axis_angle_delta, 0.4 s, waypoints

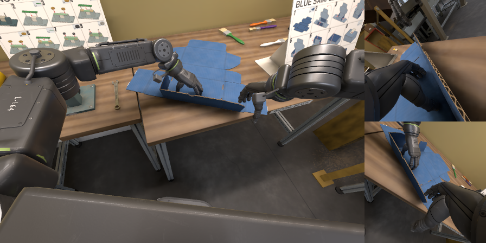R 408 -162 113, -13 -4 -99, 96 26 -14, 72, tips 13 -3 104, 18 82 105, 3 82 105, -10 82 102, -23 81 89. L 536 26 14, 1 -1 -100, 9 100 -1, 71, tips 11 3 104, 18 -81 106, 3 -80 105, -10 -81 102, -23 -79 90. Base. Head 6 57. Camera 120 6 466, 54 5 -84, 10 -99 0

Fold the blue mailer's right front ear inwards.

right position: -0.1 -0.2 -2.7; rotation: 0.68 0.72 0.12 0.1; gripper: 7.2; thumb: 0.0 0.0 0.0; middle: 0.0 0.0 0.0; ring: 0.0 0.0 0.0; little: 0.0 0.1 0.0
left position: -0.2 0.1 -0.9; rotation: 0.81 0.59 -0.07 1.0; gripper: 6.9; thumb: 0.5 -0.4 0.1; index: -0.1 0.0 -0.1; middle: 0.2 -0.3 0.2; ring: 0.0 0.0 0.0; little: -0.1 -0.2 -0.2
base: 0.0 0.1 0.0
